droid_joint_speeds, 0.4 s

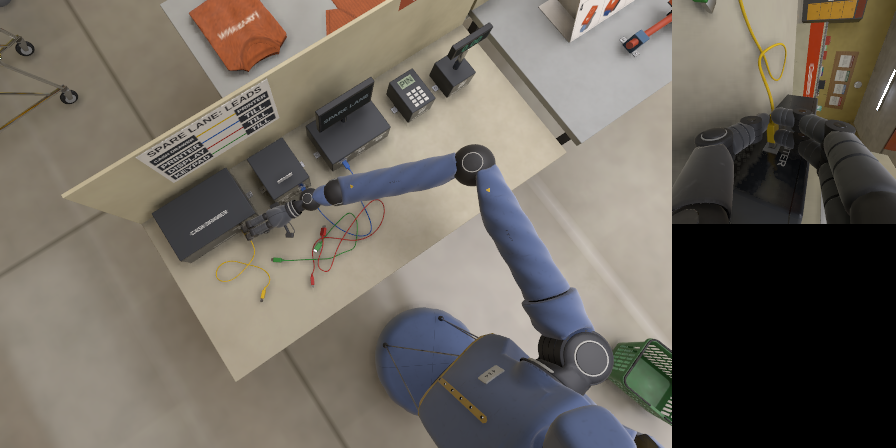R joints 91 24 -114 82 7 14 89, 976 189 61, 30 91 -30, 9 28 96, 2, tips 0 -29 180, 15 -6 165, -15 -2 168. Torso joints 564. Base. Camera 633 99 1339, 12 -12 -99, -69 -72 1

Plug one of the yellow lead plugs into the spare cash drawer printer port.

[-0.02, -0.01, -0.02, -0.03, 0.02, 0.02, 0.00, 1.00, 0.000, 0.000, 0.000, 0.000, 0.021, 0.009, 0.000, 0.015, 0.006, 0.018, 0.000, 0.000, 0.000]
